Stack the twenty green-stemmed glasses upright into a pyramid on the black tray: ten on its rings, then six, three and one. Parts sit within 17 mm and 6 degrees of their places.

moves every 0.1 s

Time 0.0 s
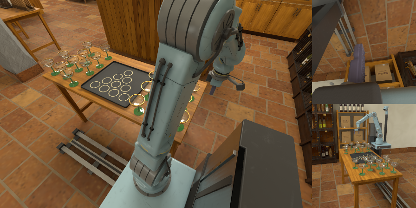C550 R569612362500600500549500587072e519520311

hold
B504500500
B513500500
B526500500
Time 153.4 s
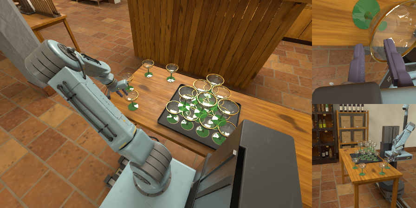C550 R452652395539592500592461502026e434552331

R511515500e499506507
R507507500e500502504
Re500501501
hold
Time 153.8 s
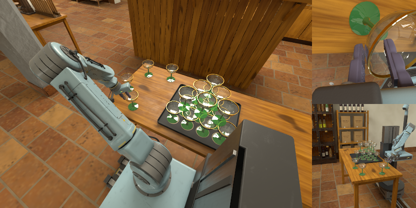C550 R455656395539592501592461502026e433554333

hold
R499500500500500500473
hold
R500500500
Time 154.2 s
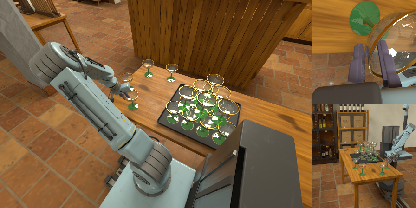C550 R455656395539592501592461502012e433554333

hold
hold
hold
R500499500
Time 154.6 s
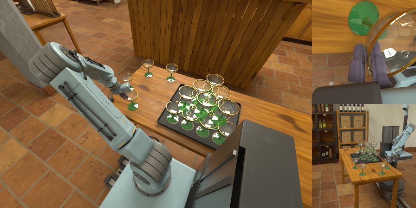C550 R455656395540592501592460502009e433554333

R503489499500500501500
R507476498
R515464496
R523458493
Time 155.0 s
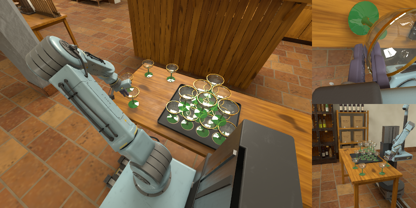C550 R459646394539592501592461502009e438547330

R529457491
R531459490
R533461490
R534461489
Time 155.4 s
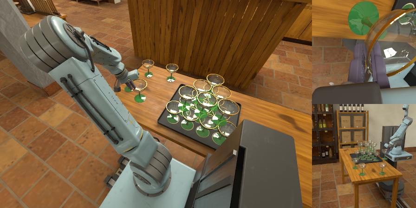C550 R472628390539592501592461502009e450534321

R533462489
R534462490
R535463490
R535464489e531483480
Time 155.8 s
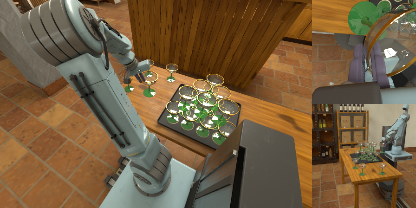C550 R487611385539592501592461501009e465524312

R537466489
R539467488
R541470488
R542473487
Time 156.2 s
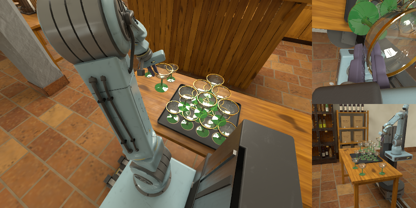C550 R504596380539592501592461501009e481518303

R544477486
R546481486
R547485486
R548489485500499499500
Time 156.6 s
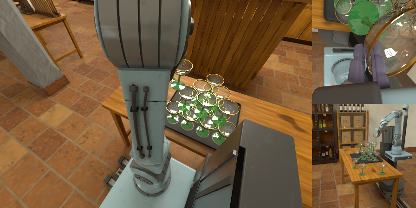C550 R522588374539592501592461501009e502515295

R549492485
R549494485e533503484
R548496485e528504485
R550498484e523504486
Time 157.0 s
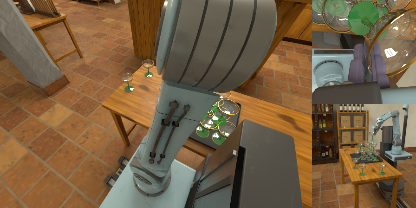C550 R543585367540592501592460502009e517517287

R549501485e518504489
R547503485e517504492
R539506488e515504494
R528507492
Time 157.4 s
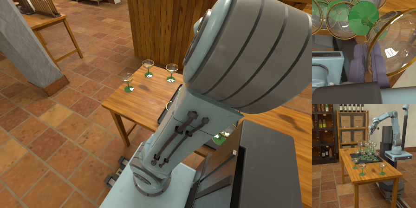C550 R566586360540592501592460502009e525519283

R514505496
hold
hold
hold
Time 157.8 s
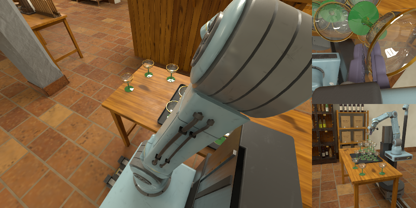C550 R570588358540592501592460502009e527519282

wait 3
R499499501
hold
hold
R500500500
hold
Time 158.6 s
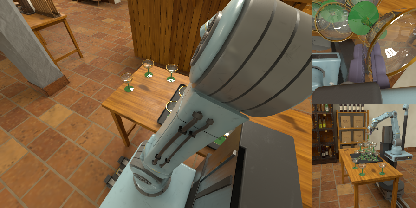C550 R570588359540592501592460502009e527519283

R500503499
R500508498500500499500
R500513499
R500514499501500499500
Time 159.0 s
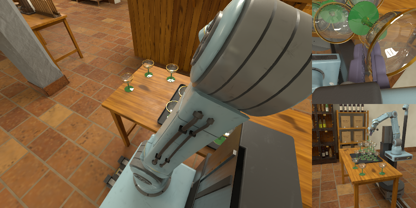C550 R570591358541591501591459502009e527519283

R500513499
R500510499
R499506501
hold
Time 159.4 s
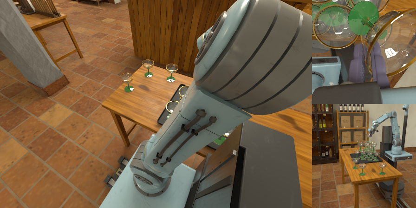C550 R570595358541591502591459502009e528520284

hold
hold
R500501500500500500518
hold
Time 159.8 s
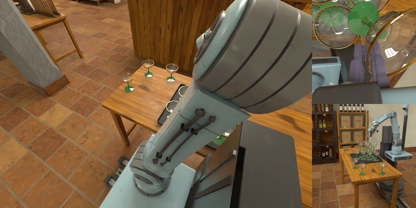C550 R570596358542591502591458502011e528519284

hold
hold
hold
hold
R497496500
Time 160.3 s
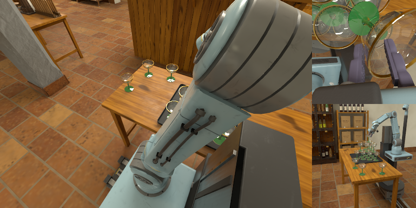C550 R570596358542591502591458502027e528519284

R492489499
R488478499
R487468500e490498489
R490464500e496500489
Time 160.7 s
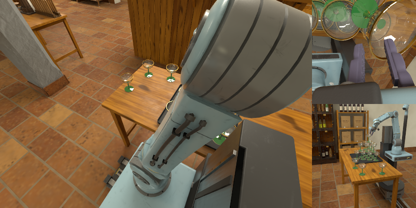C550 R565587358542591502591458502027e524518281

R496461499e498500491
R499465500e498500494
R500473500
R501484500
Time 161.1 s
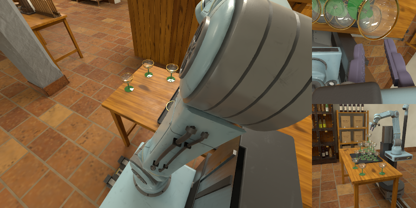C550 R563572358541591502591459502027e523518278

R501494500
hold
hold
R499500500
R498498502
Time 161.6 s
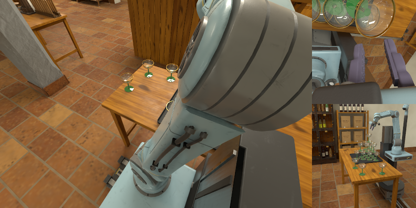C550 R564570358541591502591459502027e522518278

R495496505501500499500
R491493509501500498500
R488491512501500497500
R484489517502500496500e484496511
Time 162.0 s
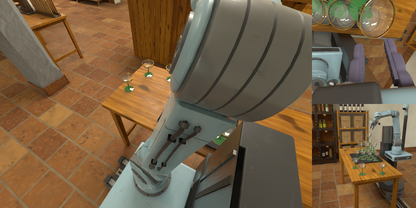C550 R560567362544590503590456501027e519517280

R480488520503500496500e480496513
R474487523503499495500e478496515
R470488526503499495500e476496517
R466489529503499495500e475497520
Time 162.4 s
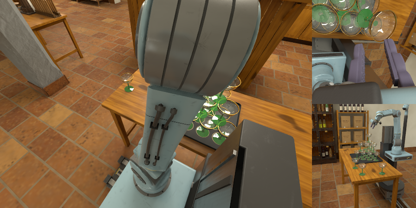C550 R551563370549587506587451500027e510516287

R461491532503498495500e473499522
R456494534503497495500
R453498535503497495500
R450503536503497496500e470503528
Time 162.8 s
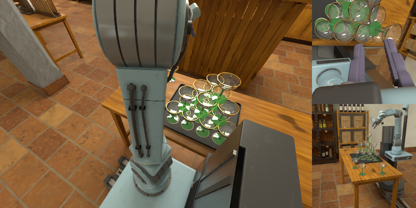C550 R531560386556582513582443501027e497516298

R446508537503497497500e470506530
R446514536502497498500e470508531
R442520536501496499500e470511532
R442526534500496500500e472513533
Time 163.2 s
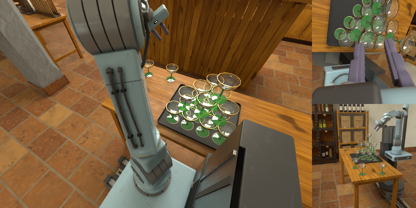C550 R509565401558579517580441502027e484519312

R444531531500496501500e473515532
R445535528499496502500e475517531
R446538525498496502500e477519532
R447542522498497503500e478521531
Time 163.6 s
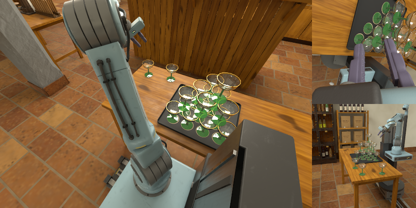C550 R481581416555581519581442509027e472527327

R451542517498498504500e481521529
R454543514497498505500e483521528
R458543512496498505500e485521526
R462541508496499505500e487521524
